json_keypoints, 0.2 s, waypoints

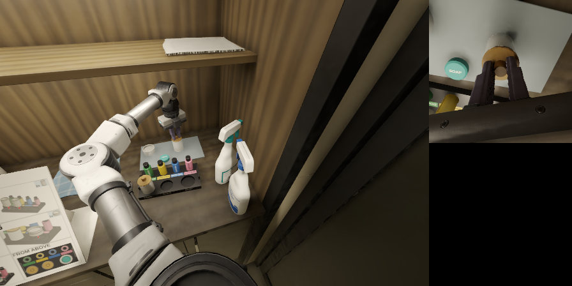R 855 76 171, 1 0 -100, 55 -84 0, 17. Base. Camera 252 -13 648, 74 -12 -67, -16 -99 0
{"arm": {"points": [853.6, 75.6, 291.4, 844.8, 91.5, 171.4, 865.1, 60.5, 171.5]}, "base": [0.0, 0.0, 0.000]}

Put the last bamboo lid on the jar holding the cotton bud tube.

{"arm": {"points": [853.7, 75.6, 290.5, 842.4, 95.2, 170.4, 867.6, 56.8, 170.6]}}
